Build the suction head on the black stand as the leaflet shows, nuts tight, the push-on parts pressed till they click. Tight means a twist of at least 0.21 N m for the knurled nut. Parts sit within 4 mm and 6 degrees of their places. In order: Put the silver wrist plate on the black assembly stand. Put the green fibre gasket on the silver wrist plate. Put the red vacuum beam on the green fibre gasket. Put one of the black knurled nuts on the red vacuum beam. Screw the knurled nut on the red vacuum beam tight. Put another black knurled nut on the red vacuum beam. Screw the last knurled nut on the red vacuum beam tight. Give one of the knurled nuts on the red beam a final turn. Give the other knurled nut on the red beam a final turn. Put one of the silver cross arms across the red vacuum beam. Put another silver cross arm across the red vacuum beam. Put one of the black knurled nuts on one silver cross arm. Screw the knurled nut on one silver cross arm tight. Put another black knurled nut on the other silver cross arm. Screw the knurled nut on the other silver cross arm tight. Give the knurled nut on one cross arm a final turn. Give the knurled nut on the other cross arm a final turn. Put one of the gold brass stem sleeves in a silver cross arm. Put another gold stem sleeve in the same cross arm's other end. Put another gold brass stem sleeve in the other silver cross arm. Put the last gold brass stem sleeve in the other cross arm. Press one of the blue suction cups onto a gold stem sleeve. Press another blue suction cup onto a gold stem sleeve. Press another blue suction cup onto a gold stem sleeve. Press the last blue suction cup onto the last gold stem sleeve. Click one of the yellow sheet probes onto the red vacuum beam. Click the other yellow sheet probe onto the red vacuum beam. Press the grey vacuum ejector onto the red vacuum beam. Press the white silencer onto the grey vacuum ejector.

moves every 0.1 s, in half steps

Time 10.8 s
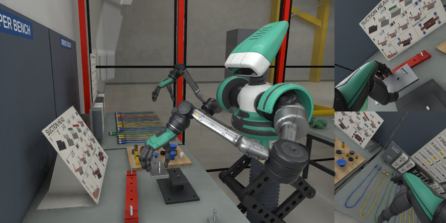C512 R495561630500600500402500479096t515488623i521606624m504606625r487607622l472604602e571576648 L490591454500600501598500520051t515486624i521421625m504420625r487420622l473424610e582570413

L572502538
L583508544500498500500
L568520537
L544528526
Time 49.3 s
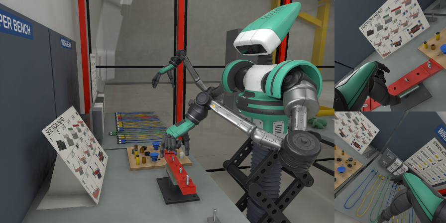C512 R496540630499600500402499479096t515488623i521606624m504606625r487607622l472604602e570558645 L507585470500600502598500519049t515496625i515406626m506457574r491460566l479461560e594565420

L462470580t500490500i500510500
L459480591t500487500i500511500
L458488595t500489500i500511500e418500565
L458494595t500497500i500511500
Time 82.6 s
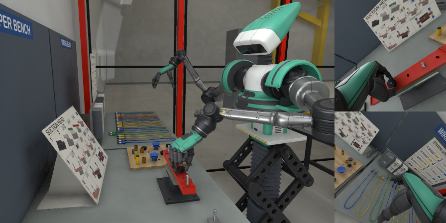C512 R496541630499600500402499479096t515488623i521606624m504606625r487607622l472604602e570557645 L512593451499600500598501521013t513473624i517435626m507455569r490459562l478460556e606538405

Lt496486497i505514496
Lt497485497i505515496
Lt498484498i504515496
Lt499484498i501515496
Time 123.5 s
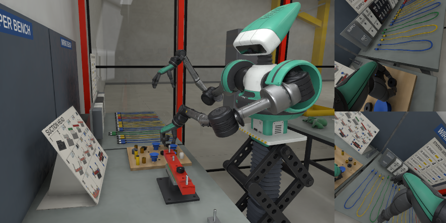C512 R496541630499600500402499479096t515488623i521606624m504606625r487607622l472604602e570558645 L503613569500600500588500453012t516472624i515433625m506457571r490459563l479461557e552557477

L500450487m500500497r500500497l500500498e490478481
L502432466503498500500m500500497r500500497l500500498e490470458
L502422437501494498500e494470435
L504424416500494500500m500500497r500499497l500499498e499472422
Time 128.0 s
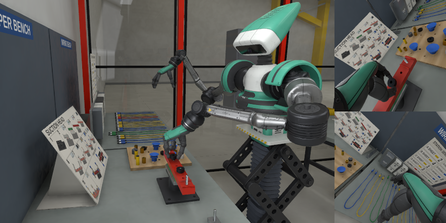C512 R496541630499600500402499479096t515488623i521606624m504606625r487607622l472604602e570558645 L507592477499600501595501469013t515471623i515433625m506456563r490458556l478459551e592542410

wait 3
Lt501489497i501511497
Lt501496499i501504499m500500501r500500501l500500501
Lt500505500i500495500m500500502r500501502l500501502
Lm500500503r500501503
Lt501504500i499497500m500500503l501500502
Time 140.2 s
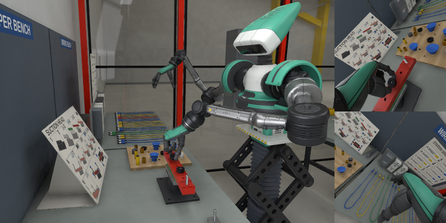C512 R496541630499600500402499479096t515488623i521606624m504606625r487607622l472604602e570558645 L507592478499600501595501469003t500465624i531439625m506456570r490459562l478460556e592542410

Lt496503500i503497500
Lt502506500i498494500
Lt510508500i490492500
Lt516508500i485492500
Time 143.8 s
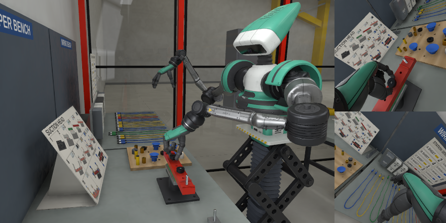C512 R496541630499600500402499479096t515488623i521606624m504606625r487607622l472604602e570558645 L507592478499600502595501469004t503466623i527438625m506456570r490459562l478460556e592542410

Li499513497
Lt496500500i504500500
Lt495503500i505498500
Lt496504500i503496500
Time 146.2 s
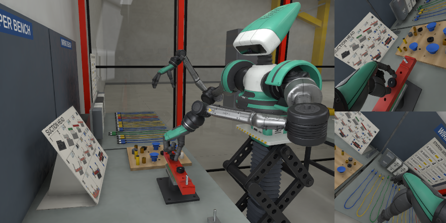C512 R495541630499600500402499479096t515488623i521606624m504606625r487607622l472604602e570558645 L507592477499600501595501469005t497467624i533437626m506456570r490459562l478460556e592542410

Lt508508500i492492500
Lt515509500i485492500
Lt517506500i485495500
Lt511500499i491501499
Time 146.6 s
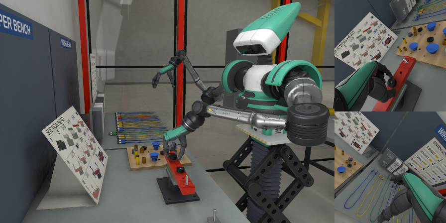C512 R496541630499600500402499479096t515488623i521606624m504606625r487607622l472604602e570558645 L507592478499600501595501469018t515475624i516428626m506456570r490459562l478460556e592542410

Lt505493498i497508498
Lt501487498i501513498
Lt498488498i502513498
hold
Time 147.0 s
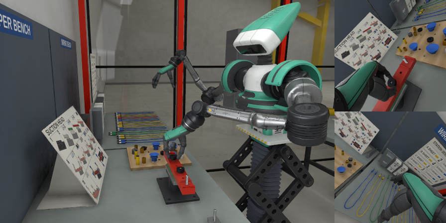C512 R496541630499600500402499479096t515488623i521606624m504606625r487607622l472604602e570558645 L507592478499600502595501469012t516471624i515433625m506456570r490459562l478460556e592542410

Lt497489497i503512497
Lt496488497i504512497
Lt495487497i505513496
Lt495486497i504513496
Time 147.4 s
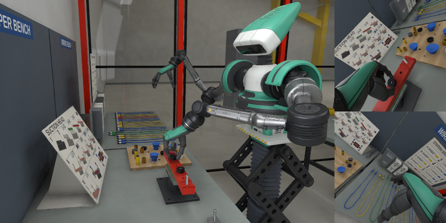C512 R496541630499600500402499479096t515488623i521606624m504606625r487607622l472604602e570558645 L507592478499600502595501469010t510470624i521434625m506456570r490459562l478460556e592542410

Lt496485497i503514496
Lt498484498i503514497
Lt500485498i502515497
Lt496497500i504504500
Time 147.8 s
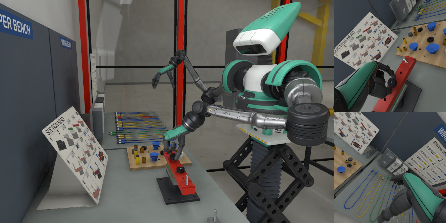C512 R496540630499600500402499479096t515488623i521606624m504606625r487607622l472604602e570558645 L507592478499600501595501469003t502465624i530439625m506456570r490459562l478460556e592542410

Lt496500500i503500500
Lt495502500i503498500
Lt498503500i501496500
Lt505507500i495493500
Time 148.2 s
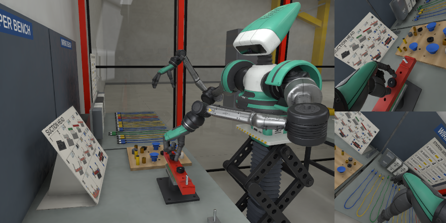C512 R496541630499600500402499479096t515488623i521606624m504606625r487607622l472604602e570558645 L507592478499600501595501469007t498468624i532436626m506456570r490459562l478460556e592542410

Lt513509500i488492500
Lt517507500i484494500
Lt513502499i488498499
Lt507495499i495505499
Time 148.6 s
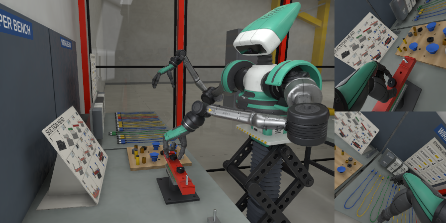C512 R496541630499600500402499479096t515488623i521606624m504606625r487607622l472604602e570558645 L507592478499600502595501469017t516474624i515429625m506456570r490459562l478460556e592542410

Lt503489498i500511498
Lt501487498i501514498
Lt498489497
Lt497489497i502512497
Lt496488497i504513497
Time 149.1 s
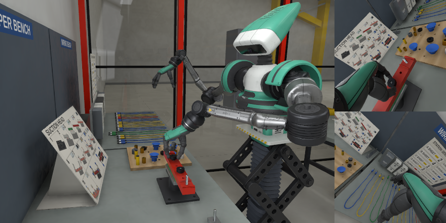C512 R496541630499600500402499479096t515488623i521606624m504606625r487607622l472604602e570558645 L507592478499600502595501469012t514471624i515433625m506456570r490459562l478460556e592542410

Lt496487497i505513496
Lt495486497i505513496
Lt496485497i505514496
Lt497484498i504515497
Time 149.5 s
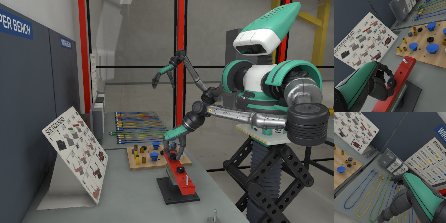C512 R496541630499600500402499479096t515488623i521606624m504606625r487607622l472604602e570558645 L507592478499600502595501469008t507469624i524435625m506456570r490459562l478460556e592542410

Lt499484498i502515497
Lt501485498i499514497
Lt496499500i503502500
Lt495502500i505498500
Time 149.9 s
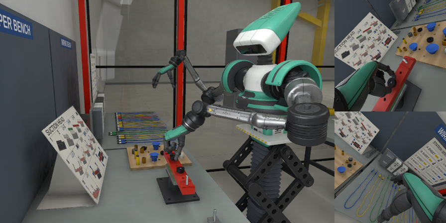C512 R496541630499600500402499479096t515488623i521606624m504606625r487607622l472604602e570558645 L507592478499600501595501469003t500465624i530439626m506456570r490459562l478460556e592542410

Lt496503500
Lt501506500i498494500
Lt510508500i490492500
Lt516508500i484492500
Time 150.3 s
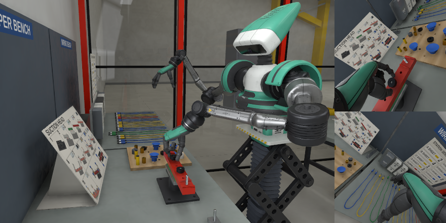C512 R496541630499600500402499479096t515488623i521606624m504606625r487607622l472604602e570558645 L507592477499600501595501469014t504472624i526431626m506456570r490459562l478460556e592542410

Lt516506499i486495499
Lt510499499i492502499
Lt504491498i498509499
Lt501486497i501514498
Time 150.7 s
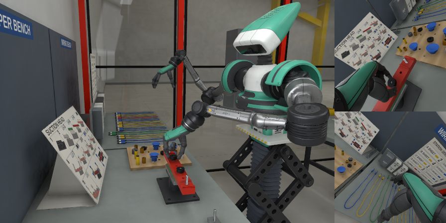C512 R496541630499600500402499479096t515488623i521606624m504606625r487607622l472604602e570558645 L507592477499600501595501469012t517471623i515432625m506456570r490459562l478460556e592542410

Lt498488498i502513498
Lt497490498
Lt496490497i503512497
Lt496489497i504512496
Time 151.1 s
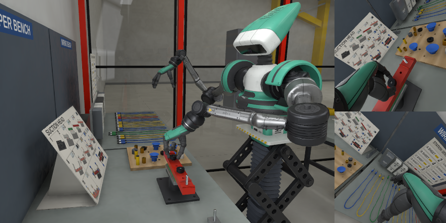C512 R496541630499600500402499479096t515488623i521606624m504606625r487607622l472604602e570558645 L507592478499600502595501469011t514470623i516433625m506456570r490459562l478460556e592542410

Lt495488497i505513496
Lt496486498i505513497
Lt497485498i504513497
Lt498485498i502514497
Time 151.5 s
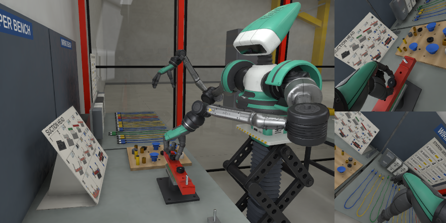C512 R496540630499600500402499479096t515488623i521606624m504606625r487607622l472604602e570558645 L507592478499600501595501469006t505467624i526436625m506456570r490459562l478460556e592542410

Lt500485498i500514497
Lt496498500i504503500
Lt495501500i504499500
Lt495503500i504497500
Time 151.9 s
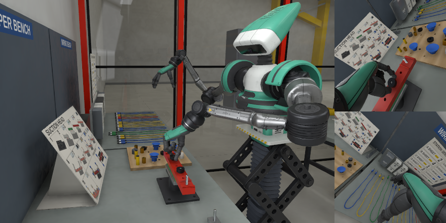C512 R496541630499600500402499479096t515488623i521606624m504606625r487607622l472604602e570558645 L507592478499600501595501469003t499466624i531438626m506456570r490459562l478460556e592542410

Lt499505500i501495500
Lt507508500i494493500
Lt514508500i486492500
Lt517506500i484494500
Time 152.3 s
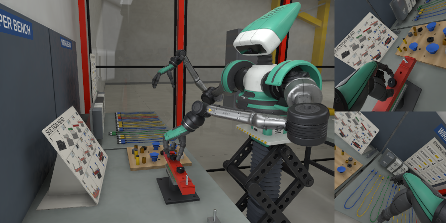C512 R496541630499600500402499479096t515488623i521606624m504606625r487607622l472604602e570558645 L507592477499600501595501469014t505473624i525431626m506456570r490459562l478460556e592542410

Lt512501499i489499499
Lt506494499i496507499
Lt502488498i501513498
Lt501487497i502514497
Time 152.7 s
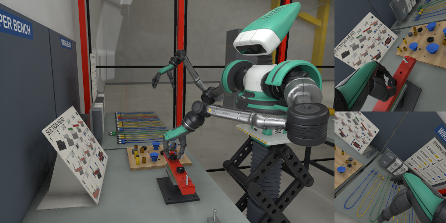C512 R496541630499600500402499479096t515488623i521606624m504606625r487607622l472604602e570558645 L507592477499600501595501469011t517471623i515433625m506456570r490459562l478460556e592542410

Lt498489497
Lt496490497i502512497
Lt496489497i504512497
Lt495488497i505512497
Lt495487497i505513496
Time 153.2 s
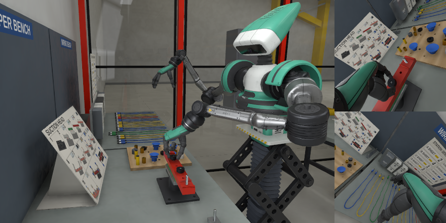C512 R496541630499600500402499479096t515488623i521606624m504606625r487607622l472604602e570558645 L507592478499600501595501469010t512470623i519433625m506456570r490459562l478460556e592542410

Lt496486498i504514497
Lt497485498i503514497
Lt499485498i502514497
Lt501485497i499514496
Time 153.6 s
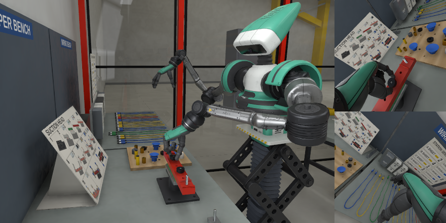C512 R496540630499600500402499479096t515488623i521606624m504606625r487607622l472604602e570558645 L507592478499600501595501469005t503466624i528438625m506456570r490459562l478460556e592542410

Lt496499500i504501500
Lt495502500i505498500
Lt497504500i503497500
Lt503507500i497493500
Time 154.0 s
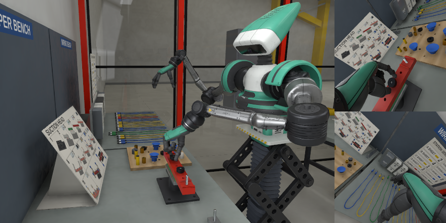C512 R496541630499600500402499479096t515488623i521606624m504606625r487607622l472604602e570558645 L507592478499600501595501469005t498467624i533437625m506456570r490459562l478460556e592542410

Lt511509500i488491500
Lt517508500i484493500
Lt515503500i487497500
L500500500t508497499i493504499
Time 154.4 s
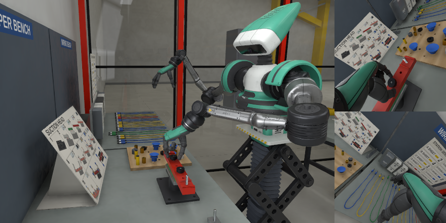C512 R496541630499600500402499479096t515488623i521606624m504606625r487607622l472604602e570558645 L507592478499600502595501469018t514475624i517428625m506456570r490459562l478460556e592542410

Lt503490498i499511498
Lt500486497i501514497
Lt498488498i502513498
Lt497489497
Lt497489497i504512497
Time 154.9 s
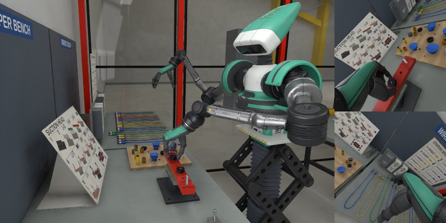C512 R496541630499600500402499479096t515488623i521606624m504606625r487607622l472604602e570558645 L507592478499600502595501469012t515471624i515433625m506456570r490459562l478460556e592542410

Lt496488497i505513496
Lt495487497i505513496
Lt495485497i504514496
Lt496484498i503514497
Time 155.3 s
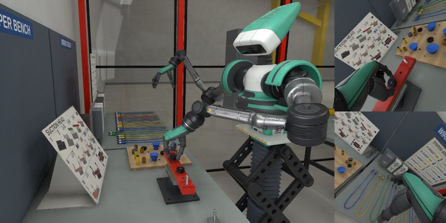C512 R496541630499600500402499479096t515488623i521606624m504606625r487607622l472604602e570558645 L507592478499600502595501469010t508470624i523434625m506456570r490459562l478460556e592542410

Lt498484498i502515497
Lt501484498i500515497
Lt497498500i504502500
Lt495502500i504499500
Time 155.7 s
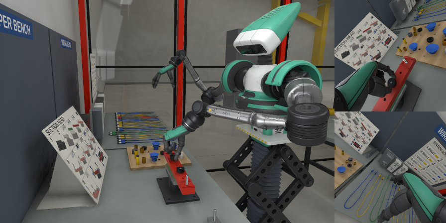C512 R496541630499600500402499479096t515488623i521606624m504606625r487607622l472604602e570558645 L507592478499600502595501469002t501465624i530439626m506456570r490459562l478460556e592542410

Li504497500
Lt500505500i499495500
Lt509508500i492492500
Lt515509500i485492500
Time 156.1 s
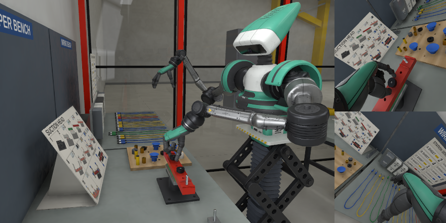C512 R495541630499600500402499479096t515488623i521606624m504606625r487607622l472604602e570558645 L507592477499600501595501469010t501470624i529433626m506456570r490459562l478460556e592542410

Lt517506499i485495499
Lt511500499i491501499
Lt505493499i497508499
Lt501487498i501513498
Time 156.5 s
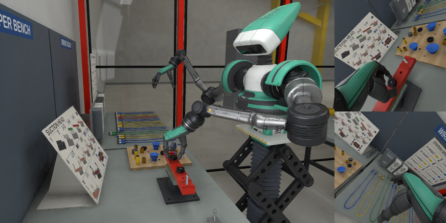C512 R496541630499600500402499479096t515488623i521606624m504606625r487607622l472604602e570558645 L507592477499600501595501469014t517473623i515431625m506456570r490459562l478460556e592542410

Lt498488498i502513498
Lt497490497
Lt496489497i502512497
Lt496489497i504512497
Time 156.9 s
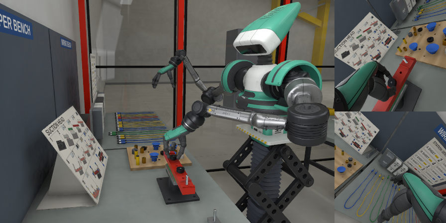C512 R496541630499600500402499479096t515488623i521606624m504606625r487607622l472604602e570558645 L507592478499600502595501469011t515470623i516433625m506456570r490459562l478460556e592542410

Lt496488497i505512496
Lt495487497i505513496
Lt496486498i504513497
L501500498t498485498i503514497
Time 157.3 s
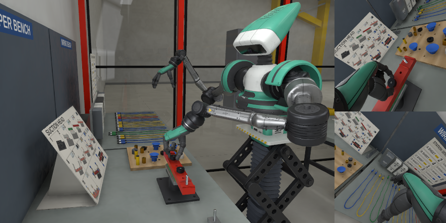C512 R496541630499600500402499479096t515488623i521606624m504606625r487607622l472604602e570558645 L507592478499600502595501469007t506468623i524436625m506456570r490459562l478460556e592542410

Lt500485498i501514497
Lt496497500i504503500
Lt495501500i503500500
Lt495503500i504498500
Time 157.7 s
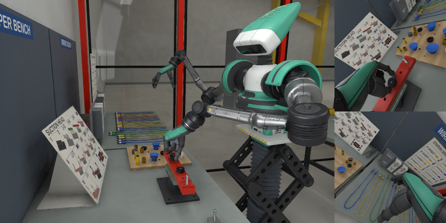C512 R496541630499600500402499479096t515488623i521606624m504606625r487607622l472604602e570558645 L507592477499600501595501469002t500465624i531439625m506456570r490459562l478460556e592542410

Lt498504500i501496500
Lt505507500i495493500
Lt513509500i488491500
Lt517507500i484493500
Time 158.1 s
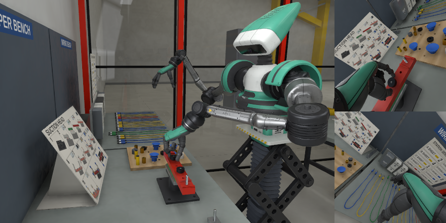C512 R496541630499600500402499479096t515488623i521606624m504606625r487607622l472604602e570558645 L507592477499600501595501469013t504472624i526431626m506456570r490459562l478460556e592542410

Lt513503500i488498500
Lt507496499i495505499
Lt502489498i500512498
Lt501486497i502514497
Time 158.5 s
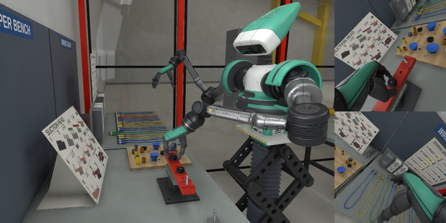C512 R496541630499600500402499479096t515488623i521606624m504606625r487607622l472604602e570558645 L507592477499600502595501469012t517471623i515432625m506456570r490459562l478460556e592542410

Lt497490498
Lt497490497i502512497
Lt496490497i503512497
Lt495489497i504513497
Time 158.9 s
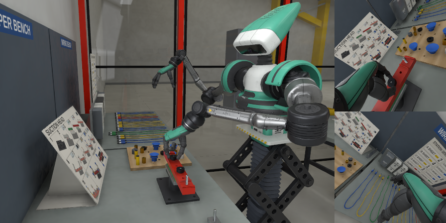C512 R496541630499600500402499479096t515488623i521606624m504606625r487607622l472604602e570558645 L507592478499600502595501469010t515470623i516433625m506456570r490459562l478460556e592542410

Lt495488498i505513497
Lt496486498i505514497
Lt497485498i504514497
Lt499485498i502515497
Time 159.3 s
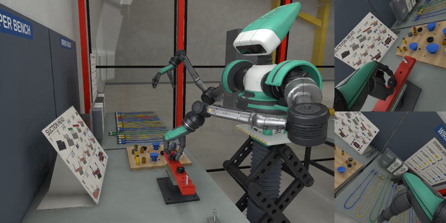C512 R496541630499600500402499479096t515488623i521606624m504606625r487607622l472604602e570558645 L507592478499600501595501469006t505467624i526436626m506456570r490459562l478460556e592542410

Li499514496
Lt496499500i503502500
Lt495502500i504498500
Lt496503500i503497500
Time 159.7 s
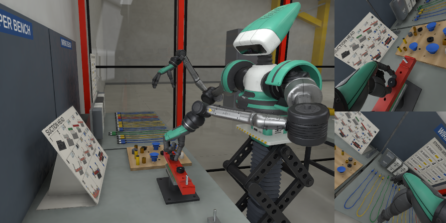C512 R496541630499600500402499479096t515488623i521606624m504606625r487607622l472604602e570558645 L507592477499600501595501469003t499465624i532438626m506456570r490459562l478460556e592542410

Lt501506500i498494500
L500500500t509509500i490492500
Lt516509500i484493500
Lt516506500i486496500
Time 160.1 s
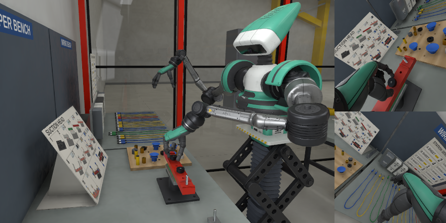C512 R496541630499600500402499479096t515488623i521606624m504606625r487607622l472604602e570558645 L507592477499600502595501469014t504472624i526431626m506456570r490459562l478460556e592542410

Lt510498499i492502499
Lt504491498i498509498
Lt501486497i501514497
Lt498488498i502513498
